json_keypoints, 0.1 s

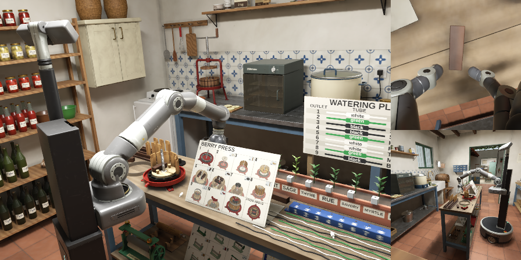R 699 176 65, -17 2 -99, 13 99 0, 44, tips 0 -35 176, 30 122 159, 0 32 178, -30 122 159. Base. Camera -309 -1169 799, 53 79 -30, 82 -57 -8
{"arm": {"points": [719.3, 172.8, 183.3, 694.8, 144.1, 65.0, 703.0, 207.3, 65.2], "thumb": [0.0, -34.8, 175.9], "index": [30.3, 122.1, 159.3], "middle": [0.0, 32.3, 178.1], "ring": [-30.3, 121.9, 159.5]}, "base": [0.0, 0.0, 0.000]}

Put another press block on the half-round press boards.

{"arm": {"points": [718.0, 172.1, 159.6, 693.7, 143.3, 41.2, 702.0, 206.9, 41.4], "thumb": [0.0, -35.2, 175.7], "index": [30.3, 125.4, 156.1], "middle": [0.0, 32.2, 178.1], "ring": [-30.3, 125.6, 155.9]}}
